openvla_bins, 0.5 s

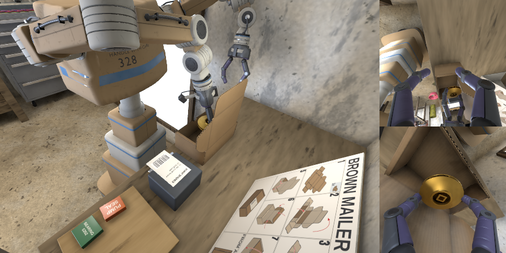R 77 -21 655, 23 72 66, -8 -66 75, 82, tips 0 -52 146, 0 47 147. L 184 -193 765, -12 90 42, 75 37 -56, 52, tips 0 35 146, 0 -34 147. Base. Camera 1357, 7 -75 -65

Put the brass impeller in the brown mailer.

134 165 174 128 128 128 136 128 128 128 128 128 128 128 128 128 128 128 128 104 128 128 128 128 128 128 128 128 128
